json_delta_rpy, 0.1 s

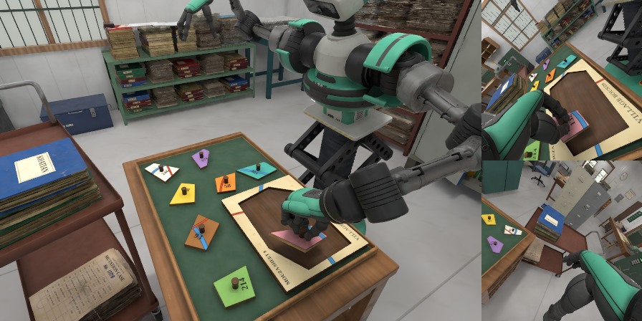R 443 -312 335, 0 0 -100, 100 0 0, 96, tips 15 -12 123, 21 106 124, 4 106 125, -13 107 122, -28 104 102. L 512 395 70, 3 -4 -100, -6 100 -4, 4, tips 15 -35 124, 23 -51 125, 6 -58 125, -10 -41 62, -21 -40 56. Base. Camera 794 653 489, -39 -73 -56, -88 47 -1

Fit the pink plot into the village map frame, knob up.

{"left": {"position": {"x": -0.1, "y": 4.1, "z": -4.4}, "grip": 0.00}}
